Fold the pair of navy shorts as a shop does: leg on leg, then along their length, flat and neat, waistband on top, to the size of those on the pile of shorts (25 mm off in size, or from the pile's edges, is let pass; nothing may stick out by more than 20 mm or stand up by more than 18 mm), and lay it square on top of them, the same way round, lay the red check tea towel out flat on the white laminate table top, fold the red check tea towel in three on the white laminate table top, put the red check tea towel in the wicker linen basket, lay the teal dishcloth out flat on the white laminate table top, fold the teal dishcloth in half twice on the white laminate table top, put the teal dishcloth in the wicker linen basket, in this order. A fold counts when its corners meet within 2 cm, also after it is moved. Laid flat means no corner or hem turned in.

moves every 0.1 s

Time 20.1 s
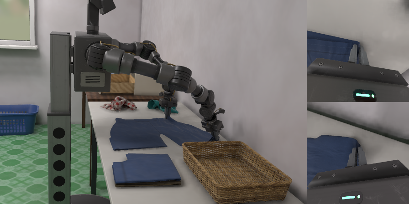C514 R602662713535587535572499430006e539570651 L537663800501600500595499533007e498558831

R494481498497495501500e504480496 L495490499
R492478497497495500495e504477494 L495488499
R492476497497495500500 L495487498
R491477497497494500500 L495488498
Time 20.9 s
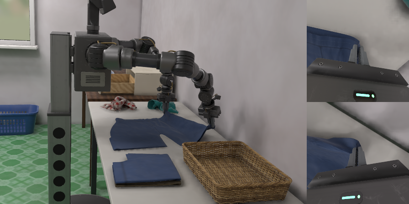C514 R594643710528590532583493445004e541552644 L533654798501600500594499533007e496552834

R484476494495492500500 L493490498
R484477494495491501500 L493490498e498490502
R483477494495491501500 L493490497
R482478493495491501500 L492490497500500501500
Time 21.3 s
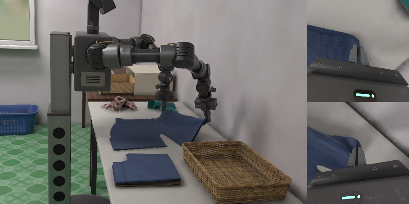C514 R586633708524593529590490457004e540542641 L530650797501600500594499533007e495548835

R481478492495491501500 L492490497
R480478493495490501500 L492490497
R480479493495490500500 L492491497
R481479493495491500500 L492491497
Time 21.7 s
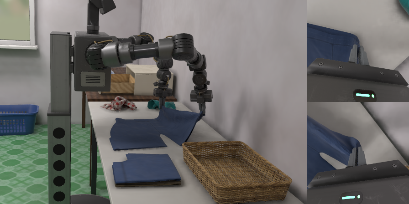C514 R578624704520595525595488471004e538533638 L527646796500600500594500533007e494545836

R481480492495491501500 L491491497
R480480492495491501500e493475498 L491491497
R479481492494491501500e493477499 L492491497
R479481493495491500500e493479498 L491491498
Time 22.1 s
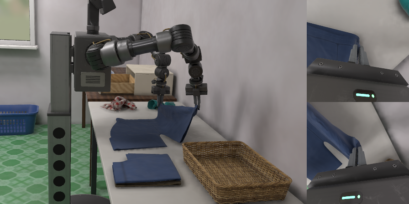C514 R569616702516597520598487484004e536523636 L523642795500600500594500533007e493543838

R479482492495491501500e494483497 L491492498
R480483492495492501500e494484497 L492492497
R480485492495492501500e493483498 L492493497
R480485492496492500500 L492494497
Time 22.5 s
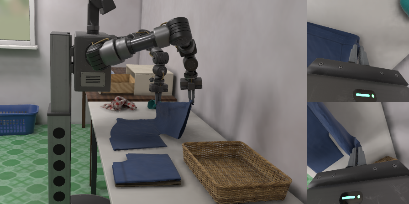C514 R561609698513598516599487497004e533516635 L520639793500600500594500533007e491540839

R480486492496493500500 L492494498
R481487492496493501500 L492494498
R483488493496494501500 L493494498
R484489493496494500500 L494495498
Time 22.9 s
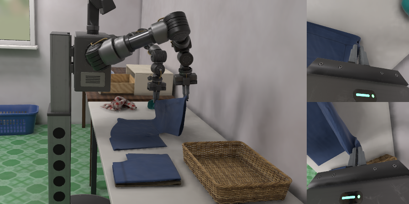C514 R553604696511599512599488507004e530510633 L517636792500600500595500533007e491539839

R485490494496495500500 L494496499
R487492494497496500500 L494497499
R493495496498497500500
hold
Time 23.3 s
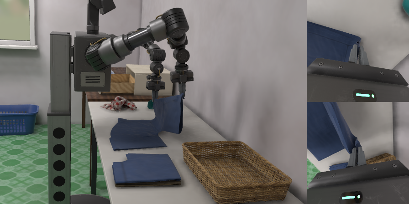C514 R548601694511599510598488513004e528507632 L515635792500600500595500533007e490538840

R500500499
hold
hold
hold
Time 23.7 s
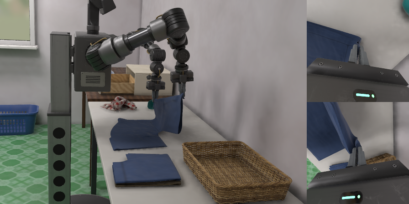C514 R548601694511599510598488513004e528507632 L515635792500600500595500533007e490538840

hold
R501500499
hold
hold
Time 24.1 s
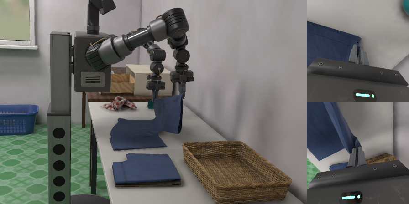C514 R548601694511599510598488513004e528507632 L515635792500600500595500533007e490538840

hold
hold
hold
hold
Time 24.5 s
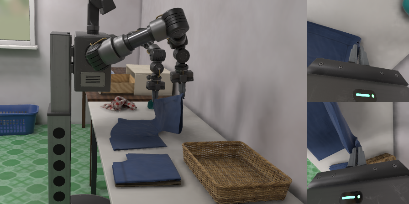C514 R548601694511599510598488513004e528507632 L515635792500600500595500533007e490538840

hold
hold
hold
hold
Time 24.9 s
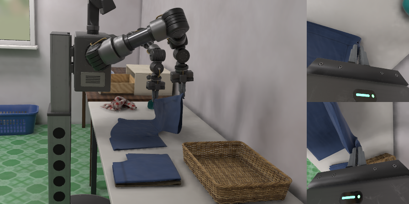C514 R548601694511599510598488513004e528507632 L515635792500600500595500533007e490538840

hold
hold
hold
hold
hold
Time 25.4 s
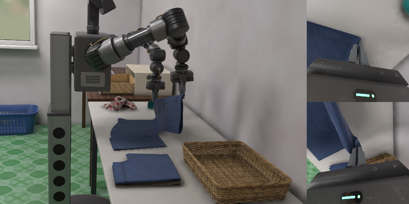C514 R548601694511599510598488513004e528507632 L515635792500600500595500533007e490538840

hold
hold
hold
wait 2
B492500500
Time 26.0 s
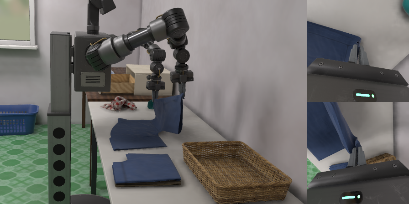C514 R548601694511599510598488513004e528507632 L515635792500600500595500533007e490538840

B477500500
B461500500
L493497500 B452500500
B453500500
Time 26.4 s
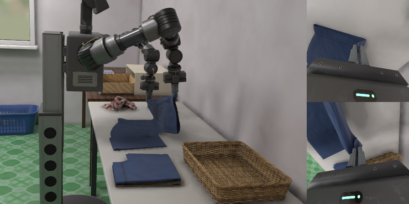C514 R539602692510599510599489513004e514507629 L505636789499600500595501533007e476538837

B461500500
B476500500
hold
hold
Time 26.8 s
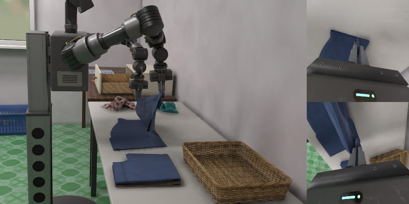C514 R522600688511599510598487513004e503507627 L489635786501600500595499533007e465538834

hold
hold
hold
hold
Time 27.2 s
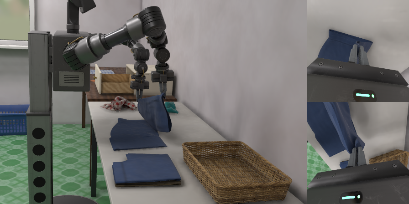C514 R523601689511599510598488513004e503507627 L490635786500600500595500533007e465538834

hold
hold
hold
hold
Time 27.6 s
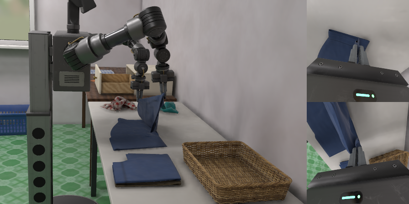C514 R524601689511599510598488513004e503507627 L490635786500600500595500533007e465538834

R499499500500500500500 L499499500500500500500
R500500500
hold
hold
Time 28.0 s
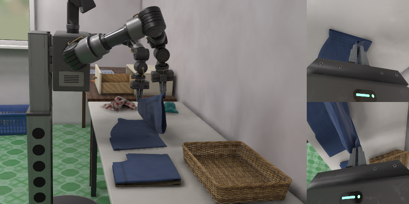C514 R523601689511599510598488513004e503507627 L490635786500600499595500533007e465538835

hold
hold
hold
hold
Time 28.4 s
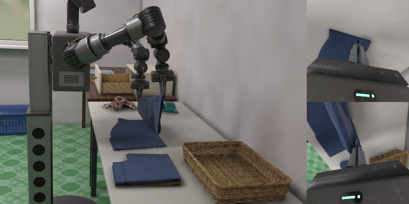C514 R523601689511599510598488513004e503507627 L490635786500600499595500533007e465538835

hold
hold
hold
hold
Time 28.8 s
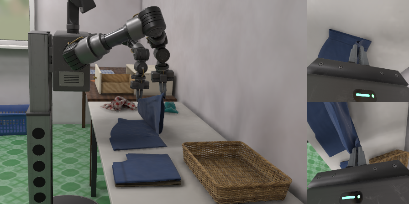C514 R523601689511599510598488513004e503507627 L490635786500600499595500533007e465538834

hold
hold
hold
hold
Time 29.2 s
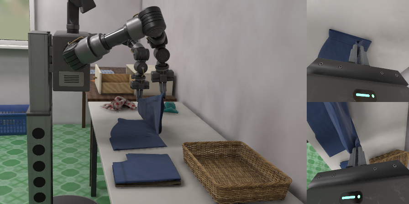C514 R523601689511599510598488513004e503507627 L490635786500600499595500533007e465538834

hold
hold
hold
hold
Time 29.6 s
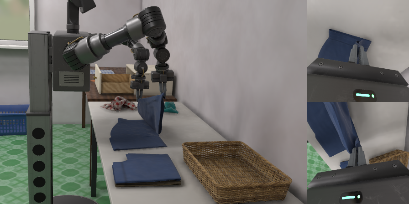C514 R523601689511599510598488513004e503507627 L490635786500600499595500533007e465538834

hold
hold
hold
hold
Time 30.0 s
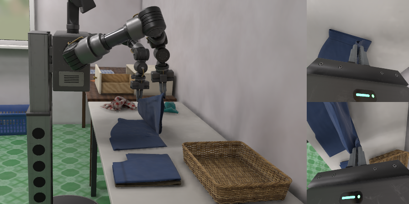C514 R523601689511599510598488513004e503507627 L490635786500600499595500533007e465538834

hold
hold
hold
R496503497500498500500 L498502500
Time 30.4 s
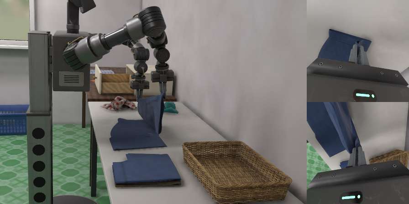C514 R523601689511599510598488513004e503507627 L490635786500600499595500533007e465538834

R492507494501496501500 L496503498501500499500
R489510491502494501500 L495505497
R488511490502493501500 L495505497501500499500
R485513490502492502500 L495506497501500499500
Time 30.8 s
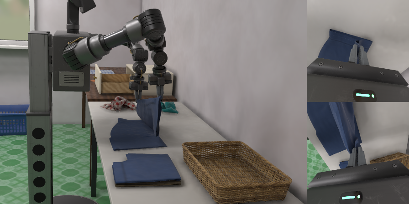C514 R519605686509599513597488520004e503510622 L489636785502600500595498533007e466539834

R484514490502492502500 L494506497501500499500
R483516489502491502500 L493507497501500498500
R481517488502490502500 L493508497
R480517489502489502500 L492508497501500498500
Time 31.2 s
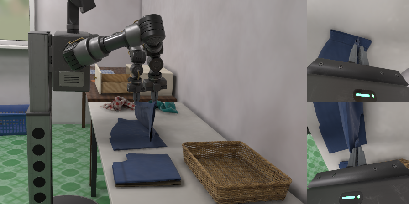C514 R512611682504598518594490532004e503515614 L486639783504600501595496532007e467541833

R480518489502489503500 L492508497501499498500
R480519490503489503500e499513486 L492509496502499498500
R480519491503488503500e500515487 L493509496502500498500
R479519491503488502500 L493509496501500498500
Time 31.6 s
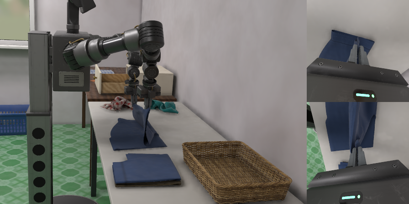C514 R503619678498597523588491547004e503522608 L483642781508600502594492533007e469544832

R479520491503488502500 L492510497501500498500
R479521491503488503500 L492510497502500498500
R479522491503487503500e500526487 L492510497502500498500
R480523491502487503500e500531487 L492511497501500498500
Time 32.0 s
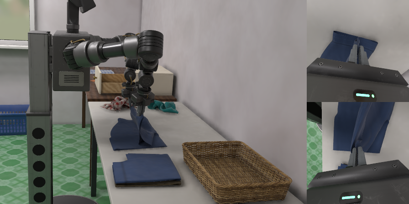C514 R494627675490596527578491561004e504531603 L480646779511599503594489533007e470547829

R481523491502488503500e500528489 L492511497501500498500
R481523491503488503500 L492512497502500498500
R481523492503488502500 L493511497502500497500
R481523491502489502500 L493511498
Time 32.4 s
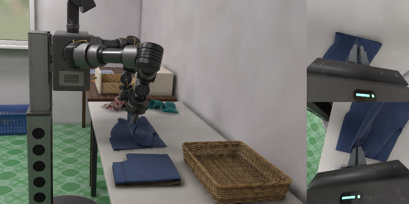C514 R486637673482594529567490574004e503542598 L477651777514599505593485532007e473552826

R482522492502489502500 L493510499501499498500
R483522492502490502500 L494509499
R484522492502491502500e495527492 L494509499502500498500
R485521492501492502500e496525494 L495508500
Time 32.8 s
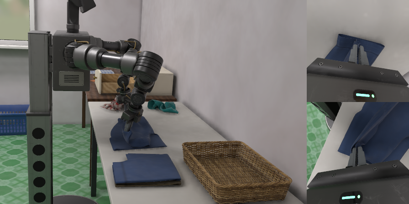C514 R479646670476592530557489582004e502552596 L474654776517598505593482533007e474556824

R486520492501492502500 L495508500
R488518493501493501500 L496507500501499499500
R489517494500494501500 L496506501
R490515494500495501500 L497505501501500499500
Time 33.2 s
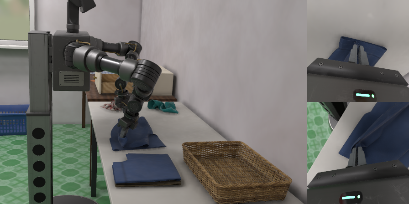C514 R474653668472591529549487586004e501559595 L473657775518598506592481533007e475559822

R491513494500495501500 L498504501501500499500
R495508496500497501500 L499503501501500499500
hold
hold
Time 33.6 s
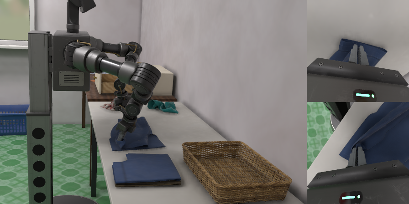C514 R472657667469591529546487588004e500562595 L472658775520598507592479532006e475561821

L500500501
hold
R503498500499501500500 L501499502
R506495501499502500500 L503498502
R508493502498503499500 L504496503500500501500
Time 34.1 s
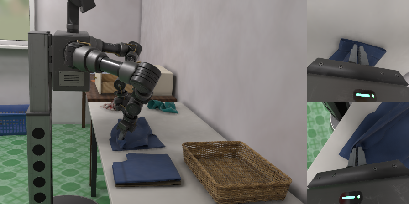C514 R473655668470591529547487587004e500561595 L472658775520598507592479532006e475560822

R510492503498503499500 L505496503
R512491504498504499500 L505495504500500501500
R514489504498505499500 L506494504e499490504
R514488504498506499500 L507494504500500501500
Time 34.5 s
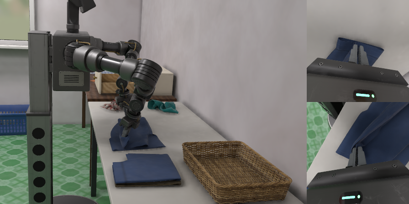C514 R478651669473592529552489585004e501557596 L474656776518598506593481532006e474557824

R515487505498506499500 L507494503
R516486506498506499500 L508493504500500501500
R518485507498507498500 L508492504500499502500
R518484507497507498500e505483508 L508492504499499502500
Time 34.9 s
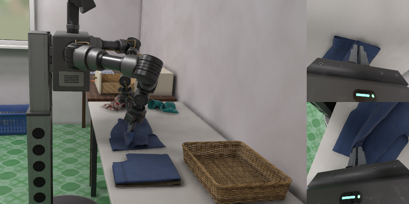C514 R485646672477593529560490579004e503552597 L478653778516599506593483533006e473553826

R519483507497507498500e505482509 L509492504
R519482507498508499500e503482506 L509492504499500501500
R519482508498509499500 L509492504499500502500
R520483507497509498500 L510492504
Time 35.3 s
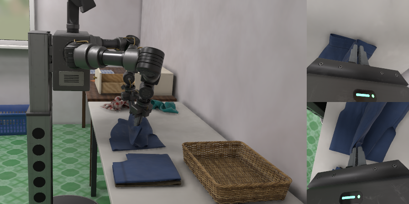C514 R492639674482594528567492573004e504545600 L481650779514599505593485533006e471550829

R521482507497509498500 L511492504500500502500
R521481508498509498500 L511492504500500502500
R521481508497509498500 L511491504
R521481508497509498500 L511491504499500501500
